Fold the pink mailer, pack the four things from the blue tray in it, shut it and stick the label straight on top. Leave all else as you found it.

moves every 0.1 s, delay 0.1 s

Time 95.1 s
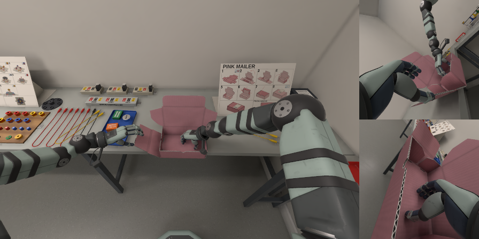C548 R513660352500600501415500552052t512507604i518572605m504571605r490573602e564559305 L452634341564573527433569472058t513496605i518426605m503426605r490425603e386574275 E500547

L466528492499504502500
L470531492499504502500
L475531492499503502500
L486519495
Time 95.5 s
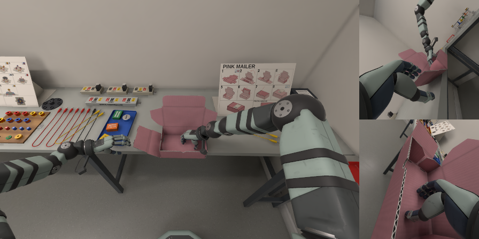C548 R513660352500600501415500552052t512507604i518572605m504571605r490573602e565559305 L437646337563575522429566476058t513496605i518426605m503426605r490425603e385582274 E500547

L496506499
hold
hold
hold
hold
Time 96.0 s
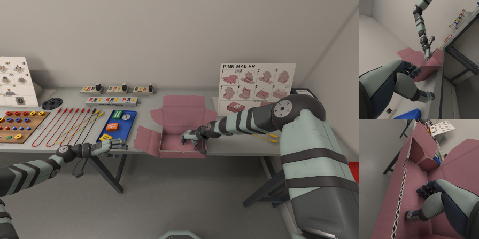C548 R513660352500600501415500552052t512507604i518572605m504571605r490573602e565559305 L434650336562575521429566476058t513496605i518426605m503426605r490425603e385586274 E500547

L516507501500502499500
L531511504500504499500
L536499509500508500500
L536484513500512500500
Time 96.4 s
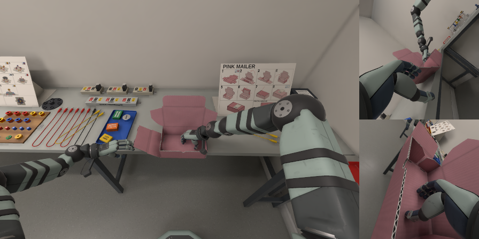C548 R514660353500600501415500552052t512507604i518572605m504571605r490573602e565559305 L442652337564575518428566479058t513496605i518426605m503426605r490425603e388588277 E500547

L535479515500515503500
L533481516499515506500
L533485514499514509500
L533490510499511510500
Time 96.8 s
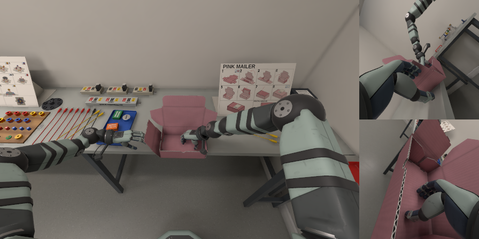C548 R513660352500600501415500552052t512507604i518572605m504571605r490573602e565559305 L457644343562578504422562495058t513496605i518426605m503426605r490425603e396584288 E500547

L532496506500506512500m500499501
L530502502500503514500m500500501
L524509500500501515500
L516515500500500514500i500502500m500502500
